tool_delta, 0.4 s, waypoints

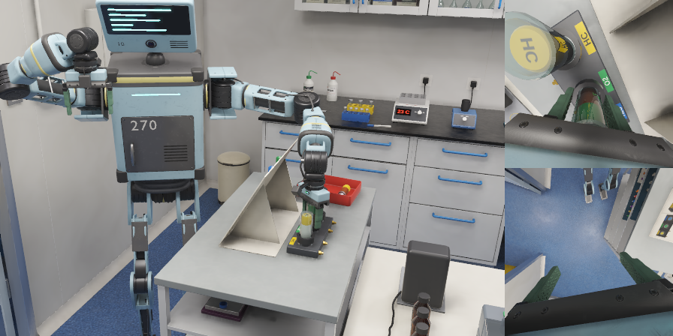R -485 408 1530, 0 100 0, 99 0 14, 110. L 206 774 1534, 0 100 0, -50 0 87, 55. Base. Camera 840, 1 36 93, 100 -1 0

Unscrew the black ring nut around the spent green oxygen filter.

R500500500 L500501500500500394491 B500500500
